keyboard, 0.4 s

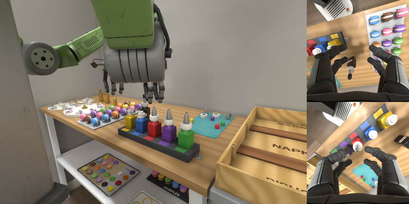R -5 133 569, 0 100 0, -22 0 97, 32, tips 19 -24 146, 18 24 146, -18 23 146, -18 -24 146. L -192 125 733, 0 100 0, -58 0 81, 52, tips 19 34 146, 18 -34 146, -18 -34 146, -18 34 146. Base. Camera 1170, -1 25 97, 100 4 0

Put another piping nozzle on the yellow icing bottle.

R> a1 s1 x1 L> a1 B 5 -8 4.0
